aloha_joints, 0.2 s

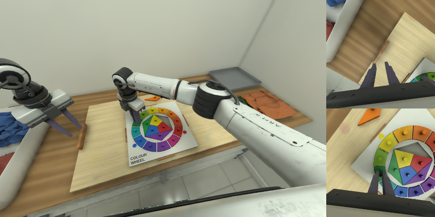R joints 77 -9 -83 52 -106 89 108, 507 81 45, 0 0 -100, -73 -69 0, 12. L joints 95 65 -95 107 -88 89 -88, 435 325 125, 0 0 -100, 76 -65 0, 32. Torso joints 354. Base. Camera 147 -11 521, 66 -9 -74, -14 -99 0
[1.656, 1.132, -1.660, 1.876, -1.543, 1.545, -1.532, 0.25, 1.343, -0.163, -1.448, 0.911, -1.843, 1.559, 1.878, 0.10, 0.354, 0.000, 0.000, 0.000]

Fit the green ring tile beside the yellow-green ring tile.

[1.656, 1.132, -1.660, 1.876, -1.542, 1.545, -1.532, 0.25, 1.341, -0.163, -1.450, 0.911, -1.844, 1.556, 1.878, 0.25, 0.354, 0.000, 0.000, 0.000]
